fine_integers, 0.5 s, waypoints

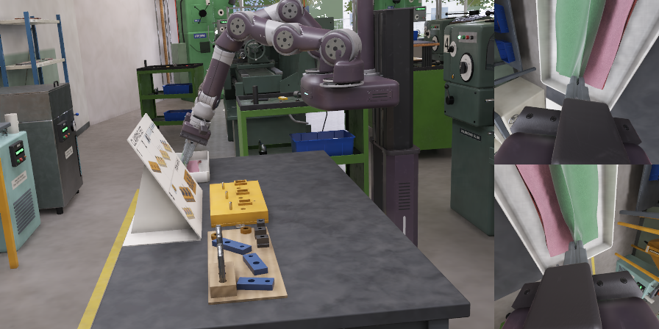R 570 -220 73, 43 1 -90, 90 3 43, 2. L 565 -21 72, 43 2 -90, -90 -3 -43, 2. Base. Camera 400 1869 506, -2 -97 -24, -100 4 -6
57012,-21960,7274,19419,20173,4508,228,56467,-2096,7212,-20008,19388,-4378,238,0,0,0

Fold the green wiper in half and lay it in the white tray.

54763,-22026,4928,19407,20175,4511,135,54201,-1994,4912,-20007,19380,-4384,11,2,-7,0
